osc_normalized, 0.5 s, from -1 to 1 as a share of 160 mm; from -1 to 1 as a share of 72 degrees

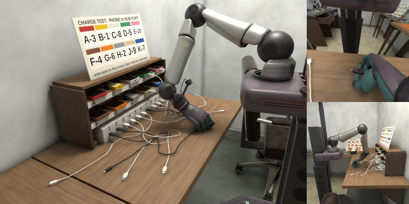R 293 20 -4, -19 -46 -87, -92 39 0, 6, tips 18 32 106, 18 62 108, 6 43 74, -10 41 66, -22 39 59. Base. Camera 111 922 479, 40 -84 -37, -91 -41 -5

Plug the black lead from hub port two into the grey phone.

[0.000, 0.000, 0.000, 0.000, 0.000, 0.000, 1.00, -0.002, 0.012, -0.007, 0.002, -0.033, -0.011, 0.000, 0.000, 0.000, 0.000, 0.000, 0.000, 0.000, 0.000, 0.000, 0.000, 0.000, 0.000]
